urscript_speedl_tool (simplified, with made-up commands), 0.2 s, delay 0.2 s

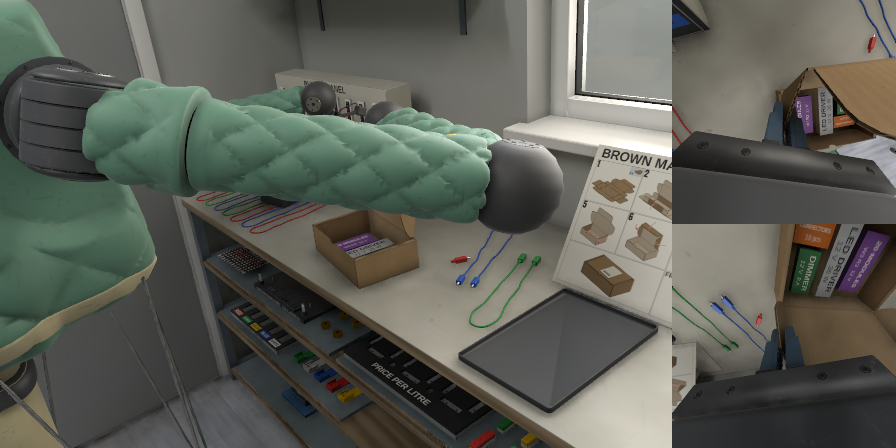R 89 520 1241, 15 95 28, -73 -9 68, 6. L -22 520 1476, 31 95 -5, 8 -8 -99, 6. Base. Camera 699, -6 41 91, 99 13 0

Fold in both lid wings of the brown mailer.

right: speedl(in_tool([-0.016, 0.085, 0.007, 0.74, 0.01, 1.32]), a=5)
right: rq_move(237)
left: speedl(in_tool([0.012, 0.086, 0.005, 0.73, 0.01, -1.28]), a=5)
left: rq_move(237)
set_base([0.000, 0.000, 0.00])
